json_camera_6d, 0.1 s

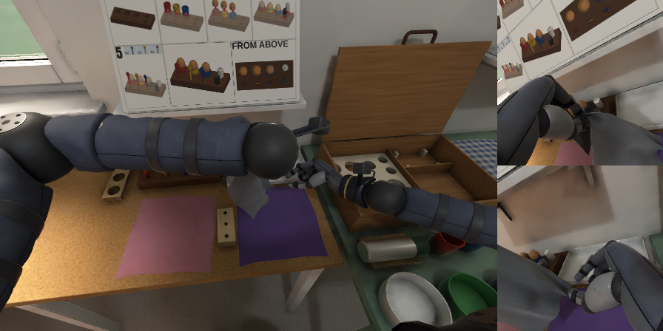R 115 38 602, -88 30 38, 1 -77 64, 5, tips 15 32 124, 15 61 126, 6 44 74, -10 40 66, -21 39 60. L -18 -33 495, -7 40 91, 42 84 -34, 0, tips 14 -40 125, 16 -53 126, 6 -45 63, -10 -43 56, -22 -42 51. Base. Head -12 46. Camera 615, 0 -69 -72
{"right": {"position": [0.115, 0.038, 0.602], "rotation": [-0.481, -0.562, -0.673, 0.009, -0.770, 0.638], "gripper": 0.005, "thumb": [0.015, 0.032, 0.124], "index": [0.015, 0.061, 0.126], "middle": [0.006, 0.044, 0.074], "ring": [-0.010, 0.040, 0.066], "little": [-0.021, 0.039, 0.060]}, "left": {"position": [-0.018, -0.033, 0.495], "rotation": [0.902, -0.362, 0.234, 0.425, 0.840, -0.338], "gripper": 0.000, "thumb": [0.014, -0.040, 0.125], "index": [0.016, -0.053, 0.126], "middle": [0.006, -0.045, 0.063], "ring": [-0.010, -0.043, 0.056], "little": [-0.022, -0.042, 0.051]}, "base": [0.000, 0.000, 0.000], "head": [-0.208, 0.802]}

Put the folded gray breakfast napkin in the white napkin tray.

{"right": {"position": [0.107, 0.036, 0.603], "rotation": [-0.443, -0.582, -0.681, 0.029, -0.769, 0.638], "gripper": 0.005, "thumb": [0.015, 0.032, 0.125], "index": [0.015, 0.061, 0.126], "middle": [0.006, 0.044, 0.074], "ring": [-0.010, 0.040, 0.066], "little": [-0.021, 0.039, 0.060]}, "left": {"position": [-0.018, -0.034, 0.494], "rotation": [0.887, -0.384, 0.256, 0.454, 0.829, -0.328], "gripper": 0.000, "thumb": [0.019, -0.072, 0.110], "index": [0.023, -0.022, 0.109], "middle": [0.006, -0.045, 0.063], "ring": [-0.010, -0.043, 0.056], "little": [-0.021, -0.042, 0.051]}, "base": [0.000, 0.000, 0.000], "head": [-0.207, 0.802]}
